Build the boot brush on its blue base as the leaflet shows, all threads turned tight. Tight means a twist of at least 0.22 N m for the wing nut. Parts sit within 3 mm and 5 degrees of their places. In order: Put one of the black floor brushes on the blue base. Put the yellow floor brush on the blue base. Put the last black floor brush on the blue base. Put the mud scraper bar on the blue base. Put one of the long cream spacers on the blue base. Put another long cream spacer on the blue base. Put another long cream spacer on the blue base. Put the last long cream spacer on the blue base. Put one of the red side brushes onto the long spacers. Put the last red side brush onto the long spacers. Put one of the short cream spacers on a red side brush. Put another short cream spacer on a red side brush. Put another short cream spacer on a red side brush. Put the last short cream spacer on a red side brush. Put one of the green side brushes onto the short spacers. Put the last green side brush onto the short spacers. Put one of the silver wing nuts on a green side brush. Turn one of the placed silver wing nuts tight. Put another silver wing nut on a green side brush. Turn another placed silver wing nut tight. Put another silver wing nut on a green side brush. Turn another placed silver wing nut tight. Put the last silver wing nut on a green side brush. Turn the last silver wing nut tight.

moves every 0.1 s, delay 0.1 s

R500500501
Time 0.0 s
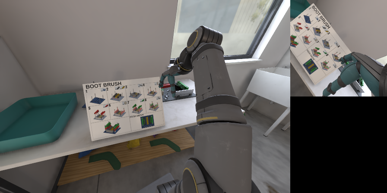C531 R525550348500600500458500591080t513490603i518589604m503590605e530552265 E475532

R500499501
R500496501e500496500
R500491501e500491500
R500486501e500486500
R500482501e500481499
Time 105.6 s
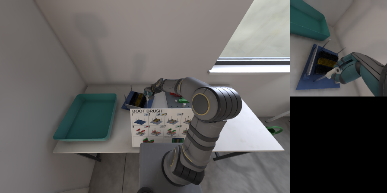C549 R507641371499600499435500576012t513527604i520553606m505551605e546552291 E500550

hold
Rt500508498i499494498
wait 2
R501501500502500503500
R501502501504500505500
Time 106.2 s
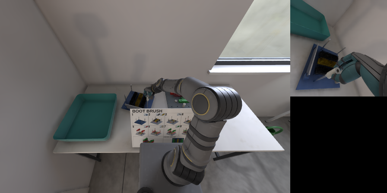C549 R506641371499600500435500576012t512526605i520552605m505551605e547552291 E500550

R501503501504501505500
R501504501
R501505501
R501506500
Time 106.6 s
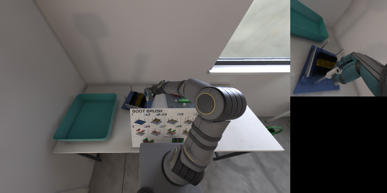C549 R506642371494600504436494576012t512526605i520552605m505551605e550553291 E500550

R500506500
R500505500
hold
R501502500
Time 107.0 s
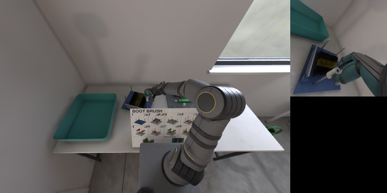C549 R506645371494600504436493577012t512526605i520552605m505551605e551554292 E500550

hold
hold
hold
R501512501497500502500
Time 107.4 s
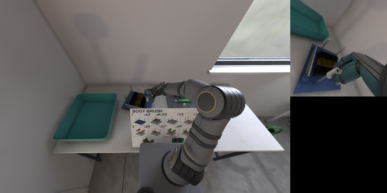C549 R507645371494600504436493577012t512526605i520552605m505551605e551554293 E500550

R501525501493499505500
R502532503488499510500
R503532503484499514500
R504532503482500516500
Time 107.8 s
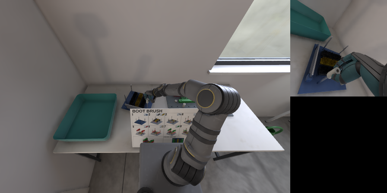C549 R506652371488599496436496576012t512526605i520552605m505551605e555558299 E500550

R504533503482499516500
R503536502486499512500
R502539501491499508500
R501538500
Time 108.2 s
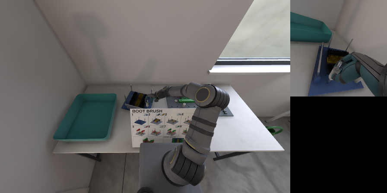C549 R507665372470592474435500576012t512527604i520552606m505551605e563572311 E500550

R501532499
R500520499
Rt502509498i499494498m500496499
hold
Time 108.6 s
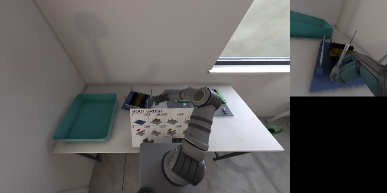C549 R507677372467590471435501576012t511527604i520552606m505551606e565581316 E500550

hold
Rt501504499i499497499m500498499
Rt499500500i500499500m500500499
Rt500499500i500501500m500501500
Rt500498500i500501500m500502500
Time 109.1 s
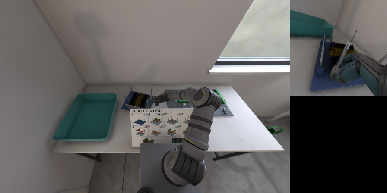C549 R507677372467590471435501576014t511526605i520553606m505552605e565581316 E500550

Rt500498500i500502500m500503500
Rt500497500i500503500m500503500
Rt501493500i500507500m500507500
Ri500505500
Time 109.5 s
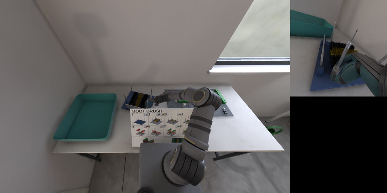C549 R507677372467590471435501576020t511523605i520556606m505556605e566582316 E500550

hold
Rm500501500
hold
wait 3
R501489500
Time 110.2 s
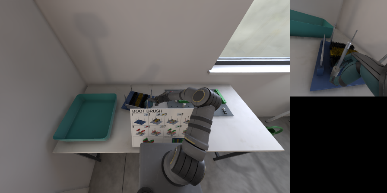C549 R507677372467590471435501576030t512518605i520560606m505560605e565581316 E500550

R501478500
R501464500
R500455500
R500446500
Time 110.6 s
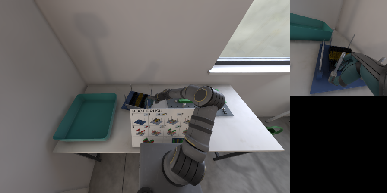C549 R507668372467590472435501576030t512518605i520560606m505560605e564577314 E500550

R500442500e484466475
R501447500
R504456500
R513472501501499499500
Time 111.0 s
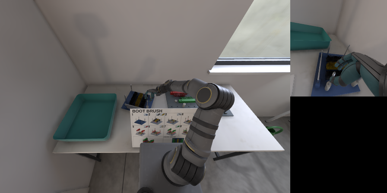C549 R507648372468590472435501576030t512518605i520560606m505560605e559564305 E500550

R525485503503497497500
R538500504504495496500
R548510505505494495500
R556517505506493494500
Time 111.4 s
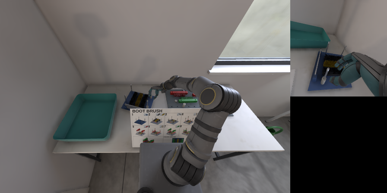C549 R517643373472592474432500573030t512518605i520560606m505560605e560561301 E500550

R561519505507493493500
R562520505507492493500
R563520505507492493500
R563520506507492493500
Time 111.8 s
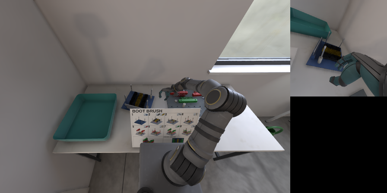C549 R540651375482596480425500567030t512518605i520560606m505560605e567565302 E500550

R563520505508493494500
R563520505508493494500
R563520505508492494500
R562520505508492494500
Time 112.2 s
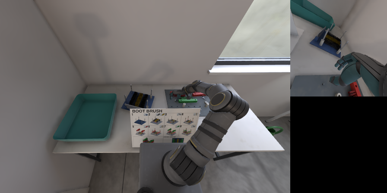C549 R566659377492599490418500558030t512518605i520560606m505560605e577575303 E500550

R559519504508493494500
R551517504507494495500
R541514503506495496500
R525508502
